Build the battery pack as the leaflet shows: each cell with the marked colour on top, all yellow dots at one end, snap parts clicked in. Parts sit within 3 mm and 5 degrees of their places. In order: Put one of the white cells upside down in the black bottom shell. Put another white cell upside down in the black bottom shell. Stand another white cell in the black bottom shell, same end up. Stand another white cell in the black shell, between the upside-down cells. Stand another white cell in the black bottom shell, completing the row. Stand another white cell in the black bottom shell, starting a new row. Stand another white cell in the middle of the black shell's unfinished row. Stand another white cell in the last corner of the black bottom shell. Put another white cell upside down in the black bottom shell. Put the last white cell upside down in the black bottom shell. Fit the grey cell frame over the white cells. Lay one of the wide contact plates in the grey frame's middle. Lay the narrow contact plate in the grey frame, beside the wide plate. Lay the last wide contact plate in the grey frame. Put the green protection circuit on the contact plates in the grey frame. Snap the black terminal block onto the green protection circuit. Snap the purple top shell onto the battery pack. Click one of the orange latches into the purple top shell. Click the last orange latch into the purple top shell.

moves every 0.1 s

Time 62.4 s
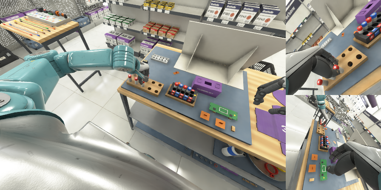C555 R593562287500600500455500589023t515528624i524566626m507565625e624552209 L499595343500600501452501412013t515467625i524439626m507439625e414555324

Lt500500499i500500499m500503500
L500501500t500492498i499505499m500502499
Lt501486496i499507498m500502498
hold
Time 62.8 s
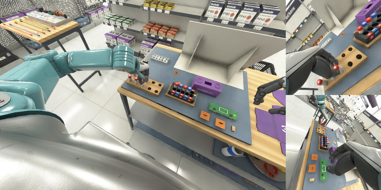C555 R593562287500600500455500589023t515528624i524566626m507565625e624552209 L499595343500600501452501412011t515467625i524440626m507441625e414555324

L500494500t501488497m499504498
L500484500
L508473498500501500500i499507498
L521467495500503500500
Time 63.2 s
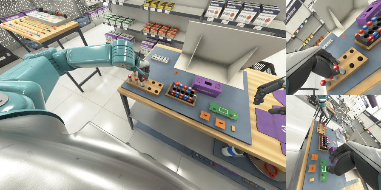C555 R593562287500600500455500589023t515528624i524566626m507565625e624552209 L500589342500600501452501412010t515466625i524440626m506441625e416553326

L534468492500505500500
L543473490500507500500
L547477488500507500500t502488496i498509497m500504498e549492514
L548479488500507500500t502487496m500505498
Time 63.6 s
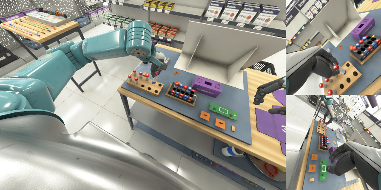C555 R593562287500600500455500589023t515528624i524566626m507565625e624552209 L517577338500600500444500417010t515465625i525440626m506441625e434550332

L549482488500508500500t502490497i498508497m500503498
L550488488500508500500m500503499
L551495487500508499500
L552501487500508499500t502489497
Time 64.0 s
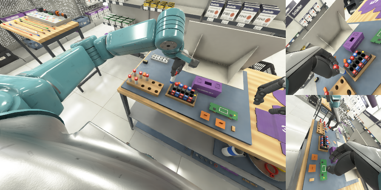C555 R593562287500600500455500589023t515528624i524566626m507565625e624552210 L538572333500600500435500424010t515465625i525440626m506441625e455548333

L551504487501508499500t502488496i498509497m500504498e542497492
L550506487501508499500t502487496m500505498e540496490
L544507489500507499500t502486496i497510497
L533508492500506499500
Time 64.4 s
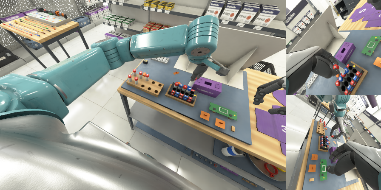C555 R593562287500600500455500589023t515528624i524566626m507565625e624552210 L558574328500600500427500431010t515465625i525440626m506442625e472547329

L519507496
L508504498
L502501500t502490497i499509497m500502499
hold
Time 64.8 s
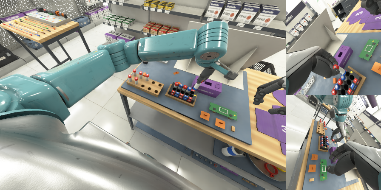C555 R593562287500600500455500589023t515528624i524566626m507565625e624552209 L563576327501600501425501433010t515465625i524440626m506442625e476547327

hold
hold
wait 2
L499501500
L499503500
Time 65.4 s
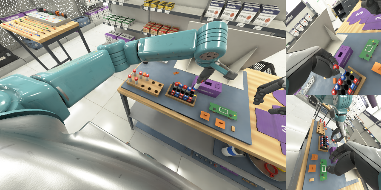C555 R593562287500600500455500589023t515528624i524566626m507565625e624552209 L563576327501600501426501433010t515465625i525440626m506441625e475547327

L500508500
L500513500
L500515500
L500514500
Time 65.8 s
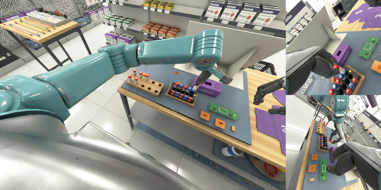C555 R593562287500600500455500589023t515528624i524566626m507565625e624552209 L563581327501600501426501433010t515465625i525440626m506441625e475550327

L500509500
L500505500
L500502500
L500503500
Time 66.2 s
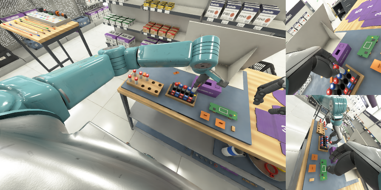C555 R593562287500600500455500589023t515528624i524566626m507565625e624552209 L563584327501600501426501433010t515465625i525440626m506441625e474552327

L500504500
L500504500
hold
hold
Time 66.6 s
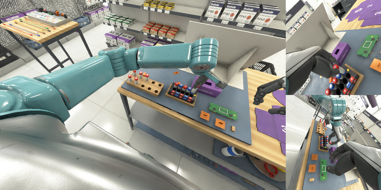C555 R593562287500600500455500589023t515528624i524566626m507565625e624552209 L563585327501600501426501433010t515465625i525440626m506441625e474552327

hold
L499508499500500499500
L498517499501500497500
L498522500
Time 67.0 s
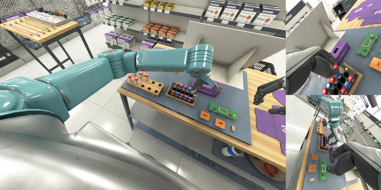C555 R593562287500600500455500589023t515528624i524566626m507565625e624552209 L563589327503600501426503433010t515465625i525440626m506441625e473555326

L499519500
L500512500
L500504500
hold
hold
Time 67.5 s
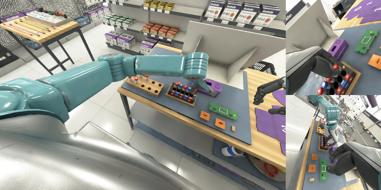C555 R593562287500600500455500589023t515528624i524566626m507565625e624552209 L563594327504600501426504433010t515465625i525440626m506441625e472558326

Lt501495499i499505499m500501500
Lt499500500i500501500m500501500
Lt500501500i500499500m500499500
L500498500t500501500i500498500m500498500
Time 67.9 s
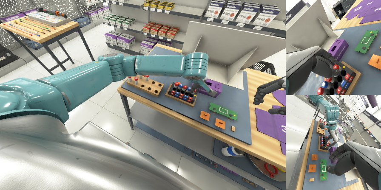C555 R593562287500600500455500589023t515528624i524566626m507565625e624552209 L563594327504600501426504433012t514467625i525439626m506441625e471558326

L499490500t500502500i500497500m500497500e500492504
L496481501t500502500i500497500m500497500
L484479508t501508499i499493499m500492500
L470483515t501510499i499491499m500490500
